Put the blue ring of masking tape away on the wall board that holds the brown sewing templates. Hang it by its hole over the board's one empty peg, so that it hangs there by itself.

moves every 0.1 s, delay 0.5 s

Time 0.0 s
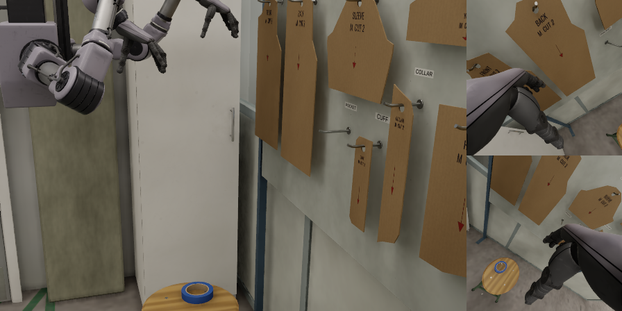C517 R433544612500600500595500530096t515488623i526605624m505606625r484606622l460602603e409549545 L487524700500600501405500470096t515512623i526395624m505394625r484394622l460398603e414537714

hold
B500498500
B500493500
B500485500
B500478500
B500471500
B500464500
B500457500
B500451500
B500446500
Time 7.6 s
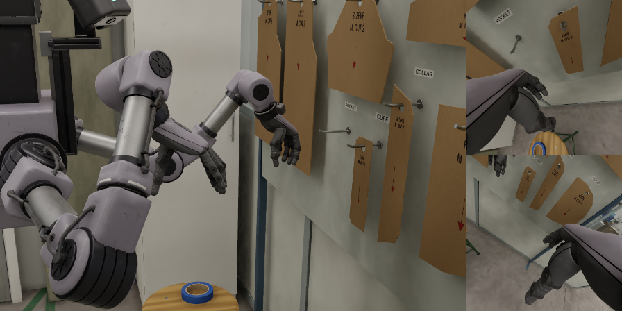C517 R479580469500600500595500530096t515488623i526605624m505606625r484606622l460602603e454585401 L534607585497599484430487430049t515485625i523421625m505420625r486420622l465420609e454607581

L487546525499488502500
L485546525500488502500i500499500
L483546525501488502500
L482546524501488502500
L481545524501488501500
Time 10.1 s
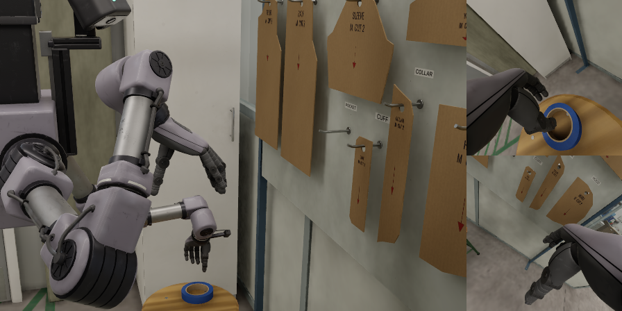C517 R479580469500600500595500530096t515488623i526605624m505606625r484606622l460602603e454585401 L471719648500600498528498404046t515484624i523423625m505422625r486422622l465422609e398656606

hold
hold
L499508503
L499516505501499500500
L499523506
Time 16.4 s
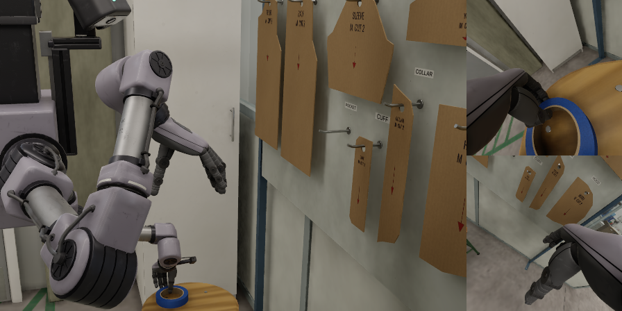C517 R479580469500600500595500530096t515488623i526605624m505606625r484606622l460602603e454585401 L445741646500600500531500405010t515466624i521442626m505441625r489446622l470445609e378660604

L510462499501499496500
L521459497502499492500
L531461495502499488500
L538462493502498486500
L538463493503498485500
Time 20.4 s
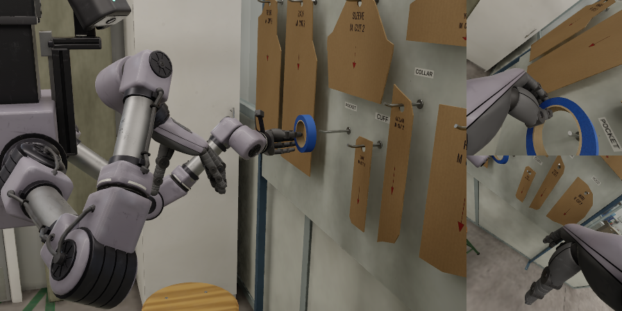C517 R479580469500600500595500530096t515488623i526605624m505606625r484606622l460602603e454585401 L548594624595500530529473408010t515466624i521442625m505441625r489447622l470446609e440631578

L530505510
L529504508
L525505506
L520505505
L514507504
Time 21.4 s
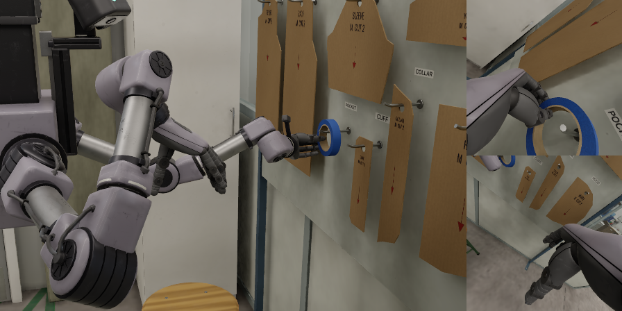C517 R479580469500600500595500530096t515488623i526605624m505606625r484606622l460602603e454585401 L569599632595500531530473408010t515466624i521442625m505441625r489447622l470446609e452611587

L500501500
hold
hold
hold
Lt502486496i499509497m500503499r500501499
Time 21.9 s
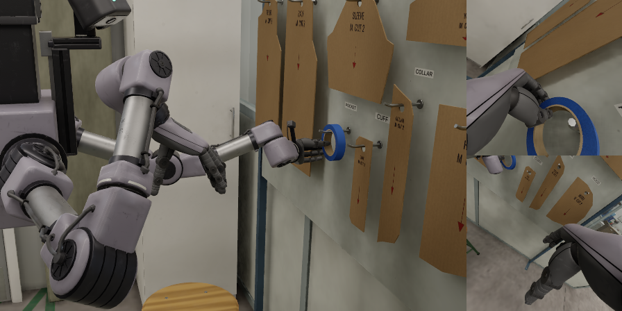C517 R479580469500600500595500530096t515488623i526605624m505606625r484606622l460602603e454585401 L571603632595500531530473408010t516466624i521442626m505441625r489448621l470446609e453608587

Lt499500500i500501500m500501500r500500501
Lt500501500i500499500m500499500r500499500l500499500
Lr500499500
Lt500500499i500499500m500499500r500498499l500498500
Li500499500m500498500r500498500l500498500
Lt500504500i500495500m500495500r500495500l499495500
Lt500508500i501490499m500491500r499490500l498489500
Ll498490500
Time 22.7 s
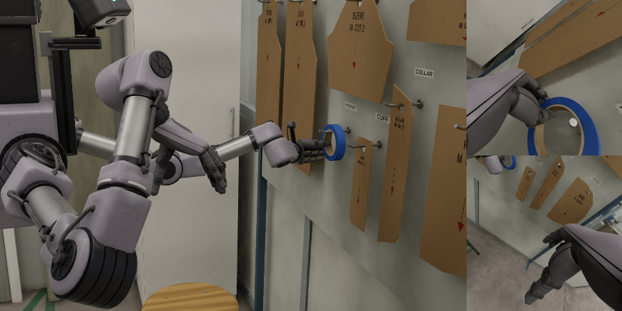C517 R479580469500600500595500530096t515488623i526605624m505606625r484606622l460602603e454585401 L571603632595500531530473408013t516469624i522440626m505440625r489447622l470446609e453609587

Lt499504500i500495499m500496500r499489500l498492500
Li500499500l499494500
hold
L496500499t500503500i500497500m500496500r499494500l499494500
L490500497t500507500i501493500m500492500r499492500l498492500
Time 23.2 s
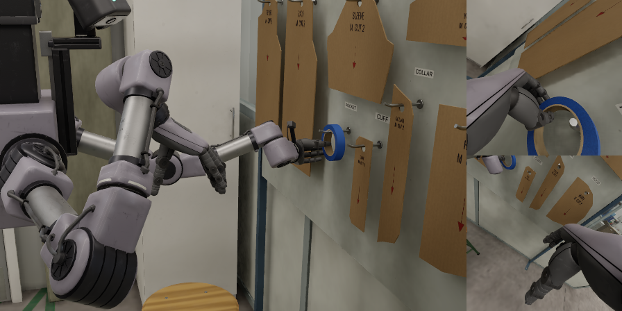C517 R479580469500600500595500530096t515488623i526605624m505606625r484606622l460602603e454585401 L571603632595500531530473408028t516475624i522431625m505432625r488438621l468435609e453609587

L482501494t500509500i501491500m500490500r499490500l498491500
L474501491
L465500489
L459500488
L459500488
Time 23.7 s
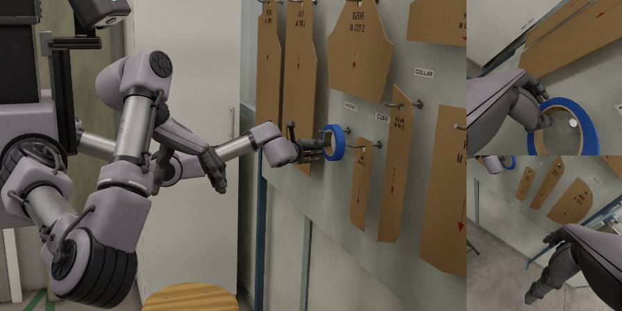C517 R479580469500600500595500530096t515488623i526605624m505606625r484606622l460602603e454585401 L569603632595500531530473408036t515479624i523427625m505427625r487427621l466426609e451612587

L463500489
L469500491
L478500493
L488500496
L496500499
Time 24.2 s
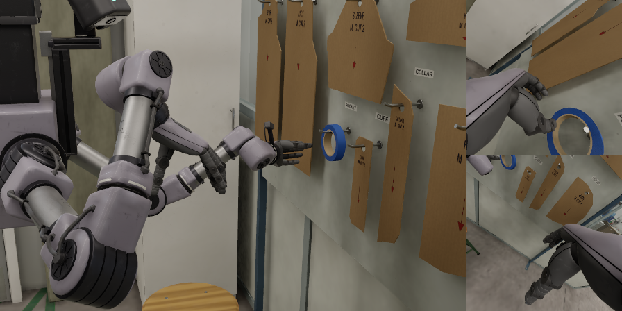C517 R479580469500600500595500530096t515488623i526605624m505606625r484606622l460602603e454585401 L550603626595501530529473408050t515485624i523421625m505420625r486420621l465420609e439633579

hold
hold
hold
hold
L500500500
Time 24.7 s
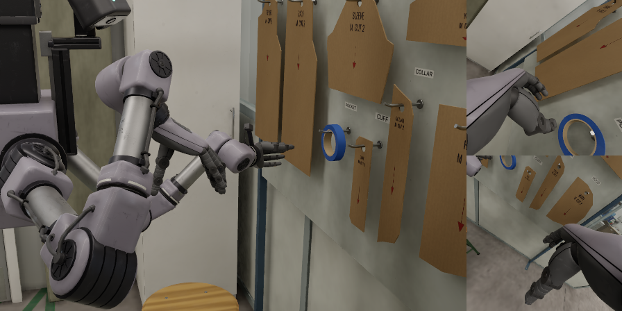C517 R479580469500600500595500530096t515488623i526605624m505606625r484606622l460602603e454585401 L540603622595500531529473408050t515485624i523421625m505420625r486420621l465420609e432640573

hold
hold
hold
hold
hold
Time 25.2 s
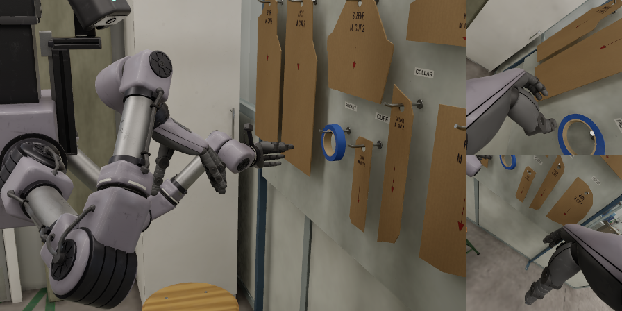C517 R479580469500600500595500530096t515488623i526605624m505606625r484606622l460602603e454585401 L540603623595500531530473408050t515485624i523421625m505420625r486420621l465420609e433640573

hold
hold
hold
hold
hold
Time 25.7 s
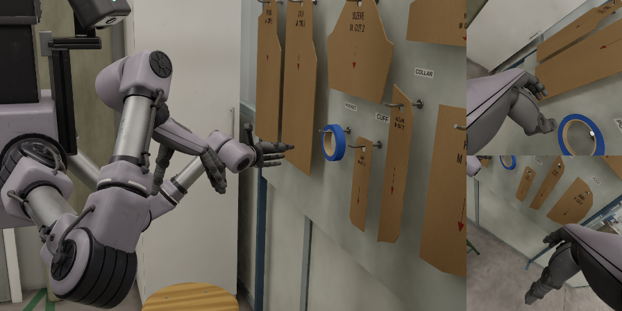C517 R479580469500600500595500530096t515488623i526605624m505606625r484606622l460602603e454585401 L540603623595500531530473408050t515485624i523421625m505420625r486420621l465420609e432640573

done
